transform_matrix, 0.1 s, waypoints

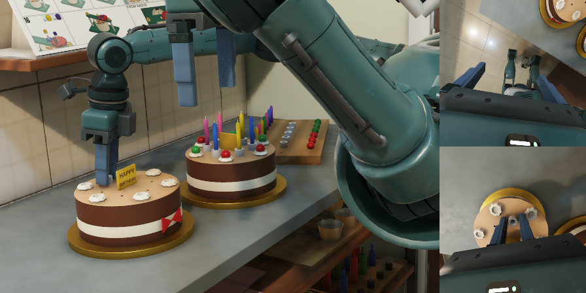R 588 -2 98, 14 2 -99, 17 -99 0, 25. L 307 173 287, 0 0 -100, 0 -100 0, 110. Base. Camera -16 891 427, 39 -88 -27, -92 -38 -6
right matrix: 0.976 0.168 0.137 0.588 0.166 -0.986 0.023 -0.002 0.139 0.000 -0.990 0.098; gripper: 0.025
left matrix: 1.000 -0.001 0.000 0.307 -0.001 -1.000 0.000 0.173 0.000 0.000 -1.000 0.287; gripper: 0.110
base: 0.000 0.000 0.000

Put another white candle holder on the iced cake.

right matrix: 0.976 0.169 0.135 0.588 0.168 -0.986 0.020 -0.003 0.136 0.003 -0.991 0.101
